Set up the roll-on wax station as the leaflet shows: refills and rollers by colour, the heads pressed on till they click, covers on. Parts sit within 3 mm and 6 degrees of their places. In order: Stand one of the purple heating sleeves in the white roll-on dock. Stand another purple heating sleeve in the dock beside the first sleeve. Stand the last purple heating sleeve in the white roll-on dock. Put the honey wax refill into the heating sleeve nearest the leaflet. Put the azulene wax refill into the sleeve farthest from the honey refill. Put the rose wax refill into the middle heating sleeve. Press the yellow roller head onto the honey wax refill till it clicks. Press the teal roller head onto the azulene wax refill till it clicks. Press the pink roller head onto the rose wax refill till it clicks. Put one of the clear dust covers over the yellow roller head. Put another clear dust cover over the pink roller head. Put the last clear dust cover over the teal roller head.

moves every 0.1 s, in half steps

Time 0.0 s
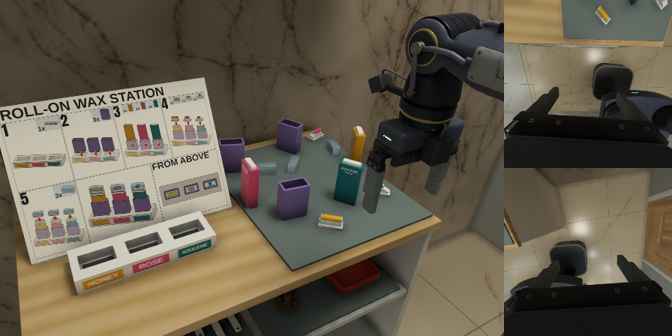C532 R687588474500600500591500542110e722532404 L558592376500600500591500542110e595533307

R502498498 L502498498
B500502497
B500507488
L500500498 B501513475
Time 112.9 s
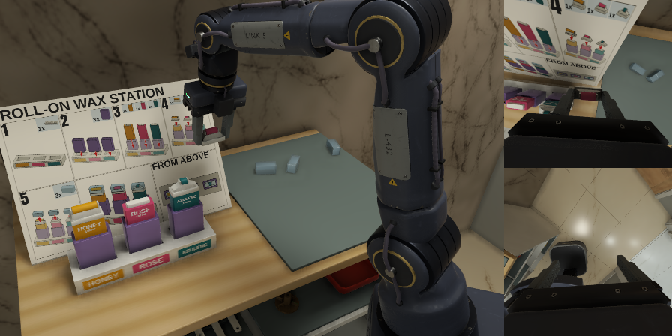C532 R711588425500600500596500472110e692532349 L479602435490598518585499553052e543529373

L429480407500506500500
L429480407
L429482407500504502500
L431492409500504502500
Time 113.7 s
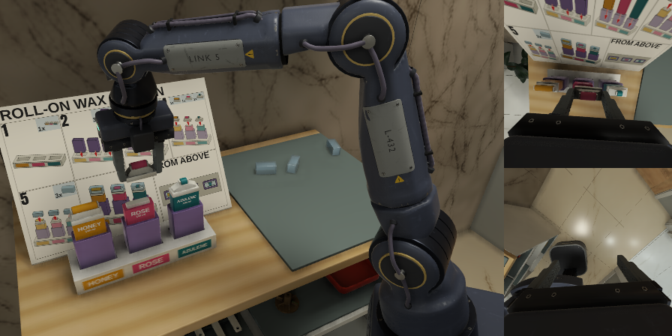C532 R711588425500600500596500472110e692532349 L453601402491598518588500548052e534533381

L491540486
L498522496
hold
hold
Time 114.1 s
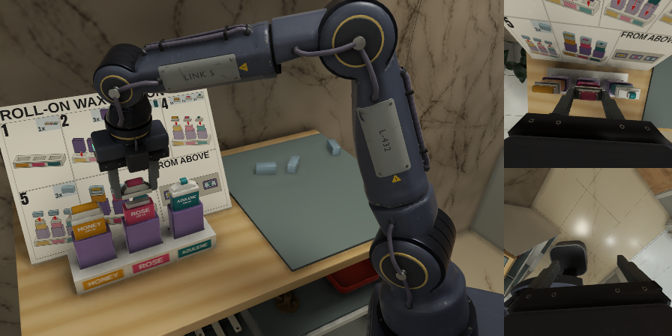C532 R711588425500600500596500472110e692532349 L450609399490598518588500548052e532534382

L502498498
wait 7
L500508500
L500518500
L502522500
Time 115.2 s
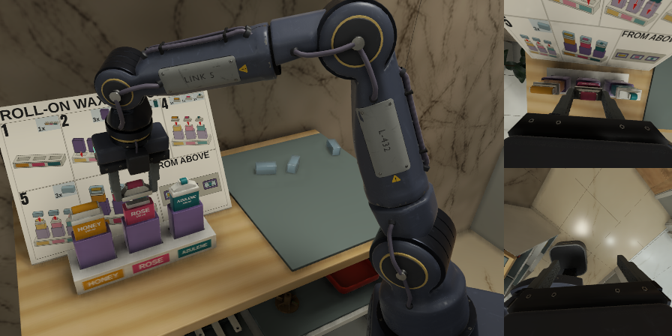C532 R711588425500600500596500472110e692532349 L450611399490598518588500548052e532534383

L502522498
L500522498
L500522498
L502524498
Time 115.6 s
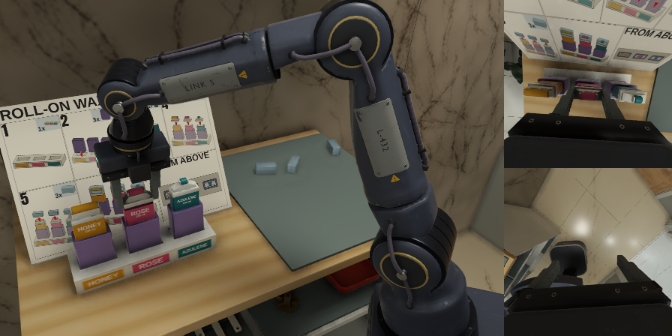C532 R711588425500600500596500472110e692532349 L450614400490598518588500548052e531534383

L502528498
hold
hold
L500510500
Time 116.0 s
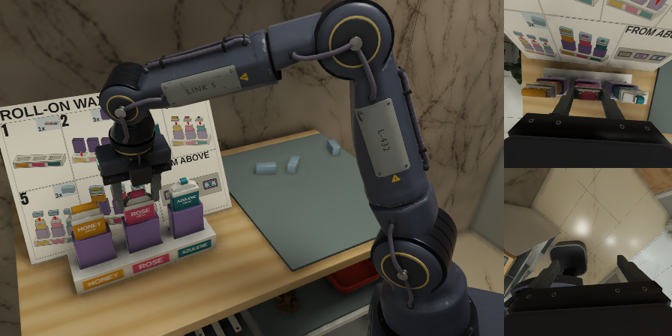C532 R711588425500600500596500472110e692532349 L451615399489598519588500548052e531534383

L500502500
L500500500
hold
hold
L502500498500500500511
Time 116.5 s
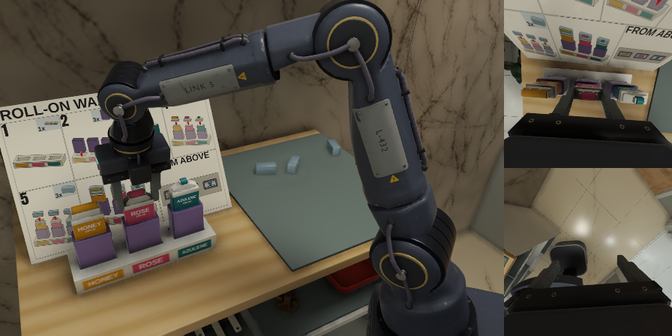C532 R711588425500600500596500472110e692532349 L450615400490598518588500548052e531534383

hold
hold
hold
hold
L500500498
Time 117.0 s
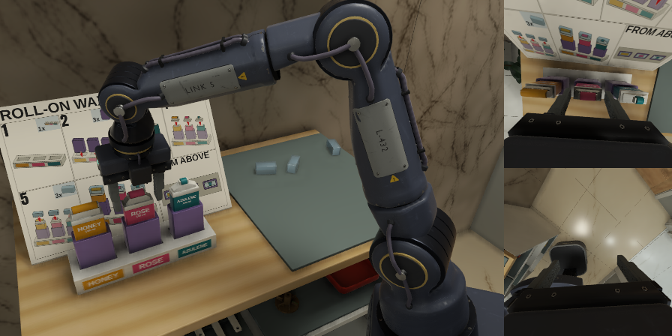C532 R711588425500600500596500472110e692532349 L451615400490598518588500548063e531534383

L500496498
L500478498
L500454498
L502424500500496500500
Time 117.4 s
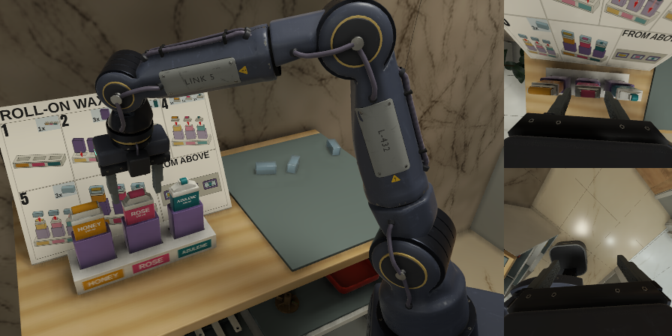C532 R711588425500600500596500472110e692532349 L451611400490598518588500548063e532534383

L508408508500492500483
L528426535498484498500
L549456562496474496500
L562492579496468496500
